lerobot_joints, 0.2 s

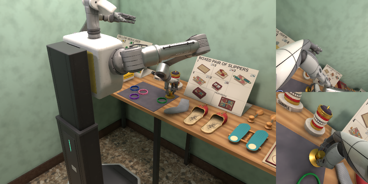R joints 87 40 -107 105 -138 63 -70, 585 -102 35, 0 0 -100, 100 -8 0, 27, tips 15 28 134, 26 72 136, 7 72 136, -11 43 72. L joints 28 57 20 126 -99 68 -83, 508 214 514, 25 -96 -16, -95 -27 13, 104, tips 9 10 133, 25 -112 135, 6 -113 135, -11 -113 131. Torso joints 745. Base. Camera -659 -992 857, 63 61 -47, 69 -72 -1
{"right_j1.pos": 87.1, "right_j2.pos": 40.3, "right_j3.pos": -106.8, "right_j4.pos": 105.2, "right_j5.pos": -138.3, "right_j6.pos": 62.5, "right_j7.pos": -69.8, "right_grip.pos": 27, "right_thumb_x.pos": 14.9, "right_thumb_y.pos": 28.1, "right_thumb_z.pos": 134.1, "right_index_x.pos": 25.7, "right_index_y.pos": 71.6, "right_index_z.pos": 135.9, "right_middle_x.pos": 6.9, "right_middle_y.pos": 72.1, "right_middle_z.pos": 135.7, "right_ring_x.pos": -10.6, "right_ring_y.pos": 43.5, "right_ring_z.pos": 71.8, "left_j1.pos": 28.1, "left_j2.pos": 56.9, "left_j3.pos": 19.9, "left_j4.pos": 126.5, "left_j5.pos": -98.6, "left_j6.pos": 67.8, "left_j7.pos": -82.5, "left_grip.pos": 100, "left_thumb_x.pos": 8.8, "left_thumb_y.pos": 9.9, "left_thumb_z.pos": 133.1, "left_index_x.pos": 24.9, "left_index_y.pos": -112.5, "left_index_z.pos": 134.8, "left_middle_x.pos": 6.5, "left_middle_y.pos": -112.5, "left_middle_z.pos": 135.3, "left_ring_x.pos": -11.4, "left_ring_y.pos": -113.2, "left_ring_z.pos": 131.3, "t1.pos": 745.4, "forward.pos": 0.0, "left.pos": 0.0, "turn_left.pos": 0.0}

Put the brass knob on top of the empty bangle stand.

{"right_j1.pos": 87.1, "right_j2.pos": 40.3, "right_j3.pos": -106.8, "right_j4.pos": 105.2, "right_j5.pos": -138.3, "right_j6.pos": 62.5, "right_j7.pos": -69.8, "right_grip.pos": 12, "right_thumb_x.pos": 15.9, "right_thumb_y.pos": 33.5, "right_thumb_z.pos": 133.1, "right_index_x.pos": 25.3, "right_index_y.pos": 68.8, "right_index_z.pos": 134.5, "right_middle_x.pos": 6.9, "right_middle_y.pos": 69.8, "right_middle_z.pos": 134.3, "right_ring_x.pos": -10.6, "right_ring_y.pos": 43.5, "right_ring_z.pos": 69.8, "left_j1.pos": 28.1, "left_j2.pos": 56.9, "left_j3.pos": 19.9, "left_j4.pos": 126.5, "left_j5.pos": -98.6, "left_j6.pos": 67.8, "left_j7.pos": -82.5, "left_grip.pos": 100, "left_thumb_x.pos": 8.8, "left_thumb_y.pos": 9.9, "left_thumb_z.pos": 133.1, "left_index_x.pos": 24.9, "left_index_y.pos": -112.5, "left_index_z.pos": 134.8, "left_middle_x.pos": 6.5, "left_middle_y.pos": -112.5, "left_middle_z.pos": 135.3, "left_ring_x.pos": -11.4, "left_ring_y.pos": -113.2, "left_ring_z.pos": 131.3, "t1.pos": 745.4, "forward.pos": 0.1, "left.pos": 0.0, "turn_left.pos": 0.0}
